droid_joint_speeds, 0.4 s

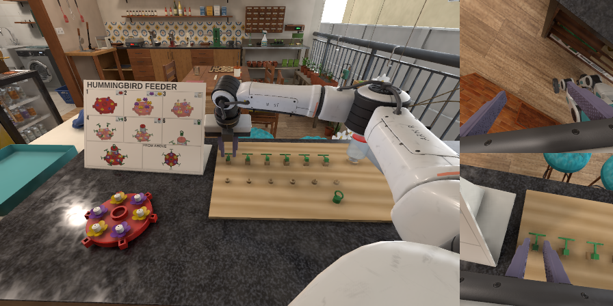R joints 96 58 -96 90 -109 84 -106, 570 -417 55, 29 -26 -92, -66 -75 0, 28. L joints 0 128 18 97 131 -100 17, 352 408 278, 0 0 -100, 0 -100 0, 128. Torso joints 370. Base. Head -40 34. Camera 138 -57 437, 63 -53 -56, -65 -76 0

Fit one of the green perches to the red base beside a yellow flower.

[-0.04, 0.00, -0.01, 0.00, -0.02, -0.04, 0.02, 0.78, 0.00, 0.00, 0.00, 0.00, 0.00, 0.00, 0.00, 0.00, 0.000, 0.000, 0.000, 0.000, 0.00, 0.00]
